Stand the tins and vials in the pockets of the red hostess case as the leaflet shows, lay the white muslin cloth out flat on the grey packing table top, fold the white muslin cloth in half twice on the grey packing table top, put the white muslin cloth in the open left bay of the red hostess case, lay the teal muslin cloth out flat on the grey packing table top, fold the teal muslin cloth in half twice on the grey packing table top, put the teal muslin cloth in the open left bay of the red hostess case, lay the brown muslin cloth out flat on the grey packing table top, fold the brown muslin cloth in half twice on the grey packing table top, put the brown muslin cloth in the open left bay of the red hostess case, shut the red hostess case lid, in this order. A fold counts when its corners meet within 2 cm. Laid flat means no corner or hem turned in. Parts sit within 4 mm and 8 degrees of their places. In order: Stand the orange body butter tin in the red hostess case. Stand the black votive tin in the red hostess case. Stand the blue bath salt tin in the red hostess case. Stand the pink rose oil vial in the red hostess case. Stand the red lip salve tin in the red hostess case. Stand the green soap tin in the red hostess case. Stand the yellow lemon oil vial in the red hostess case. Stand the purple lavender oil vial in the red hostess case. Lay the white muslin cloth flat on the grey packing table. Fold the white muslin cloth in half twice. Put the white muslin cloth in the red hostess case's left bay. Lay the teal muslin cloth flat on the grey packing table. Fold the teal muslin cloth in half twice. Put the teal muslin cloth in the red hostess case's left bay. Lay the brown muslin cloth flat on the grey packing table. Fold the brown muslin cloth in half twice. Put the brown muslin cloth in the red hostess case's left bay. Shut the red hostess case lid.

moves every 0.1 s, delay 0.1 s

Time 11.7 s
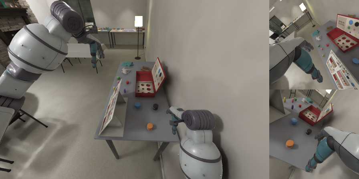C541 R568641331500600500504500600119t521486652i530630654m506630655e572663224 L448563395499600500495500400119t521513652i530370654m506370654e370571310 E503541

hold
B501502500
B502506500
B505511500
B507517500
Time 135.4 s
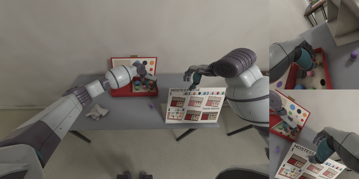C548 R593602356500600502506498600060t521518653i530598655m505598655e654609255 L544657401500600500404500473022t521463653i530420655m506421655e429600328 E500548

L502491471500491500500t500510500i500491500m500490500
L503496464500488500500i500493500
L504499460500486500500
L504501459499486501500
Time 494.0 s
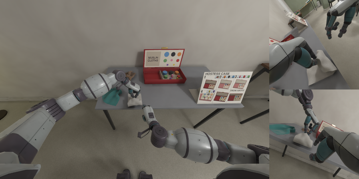C548 R524666339483585549500450587024t521527653i522589654m508554593e644620258 L507662378500600500400500500000t521454654i526433656m509444579e395606310 E500548

L500504516e508496508
L500505516
L500506516
L500507514
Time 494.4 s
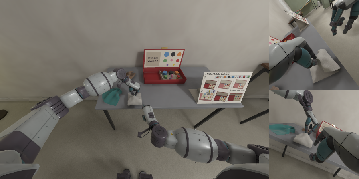C548 R524666339483585549500450587024t521527653i522589654m508554593e644620258 L507664385500600500400500500000t521454654i526433656m509444579e398605313 E500548

L500506515
L500506515
L500507514
L501505513
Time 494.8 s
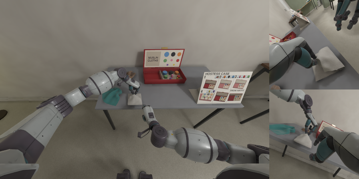C548 R524666339483585549500450587024t521527653i522589654m508554593e644620258 L507667392500600500400500500000t521454654i526433656m509444579e403606315 E500548

L500504511
L500503508
L500502505
hold
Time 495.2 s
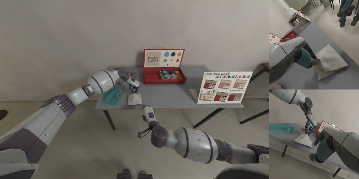C548 R524666339483585549500450587024t521527653i522589654m508554593e644620258 L507669396500600500400500500000t521454654i526433656m509444579e406606317 E500548

hold
hold
hold
L500501502
L500501504
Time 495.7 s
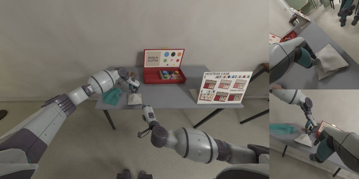C548 R524666339483585549500450587024t521527653i522589654m508554593e645620258 L507669396500600500400500500000t521454654i526433656m509444579e407606317 E500548

L500501505
L500501506
L500501507
L500502507
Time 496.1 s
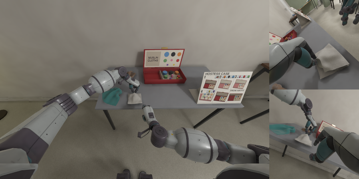C548 R524666339483585549500450587024t521527653i522589654m508554593e645620258 L507669398500600500400500500000t521454654i526433656m509444579e408606318 E500548

L500502505
L500501503
L500500501
hold
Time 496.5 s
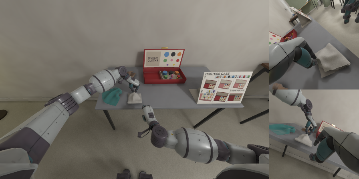C548 R524666339483585549500450587024t521527653i522589654m508554593e644620258 L507670400500600500400500500000t521454654i526433656m509444579e410605319 E500548

hold
hold
L500502501
L500504501
L500506501
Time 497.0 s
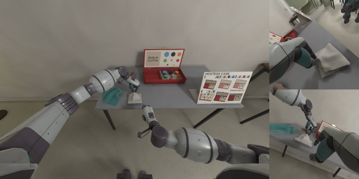C548 R524666339483585549500450587024t521527653i522589654m508554593e645620258 L507670400500600500400500500000t521454654i526433656m509444579e410606319 E500548

L500508501
L500510501
L500511501
L500509501
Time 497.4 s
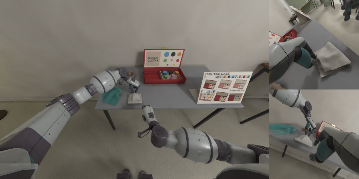C548 R524666339483585549500450587024t521527653i522589654m508554593e645620258 L507674401500600500400500500000t521454654i526433656m509444579e412607319 E500548

L500508501
L500506501
L500504500
L500502500
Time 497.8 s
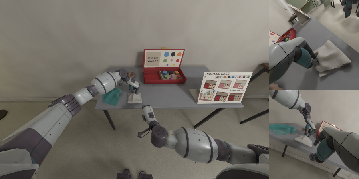C548 R524666339483585549500450587024t521527653i522589654m508554593e645620258 L507677401500600500400500500000t521454654i526433656m509444579e413608318 E500548

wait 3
Lt502489496i501511496m500501501
Lt501502499i499497499m500501506
Lt500516500i497487499m500500507
Lt500520500i496477499m500502510
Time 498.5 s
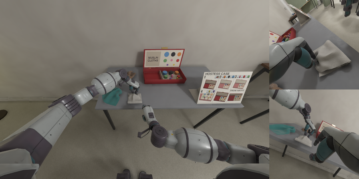C548 R524666339483585549500450587024t521527653i522589654m508554593e645620258 L507677401500600500400500500000t521454653i525433655m509445581e413608318 E500548

Lt500519500i497482500
Lt500509500i498488500m500500506
Lm500500503
Li500498500m500499502
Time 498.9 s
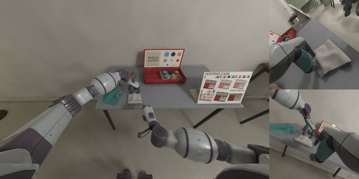C548 R524666339483585549500450587024t521527653i522589654m508554593e645620258 L507678401500600500400500500025t521474653i522412655m509446591e413608318 E500548

hold
Lt500499500
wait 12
Lt500503500i499497500
L500501500t500507500i499493500
Lt500508500i499493500
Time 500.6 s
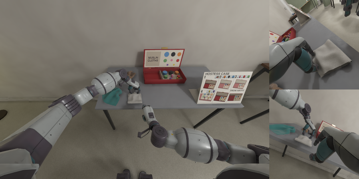C548 R524666339483585549500450587024t521527653i522589654m508554593e645620258 L507677401500600500400500500028t521475653i522408655m509446593e413608318 E500548

Li500495500
hold
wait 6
L500499500
L500498500
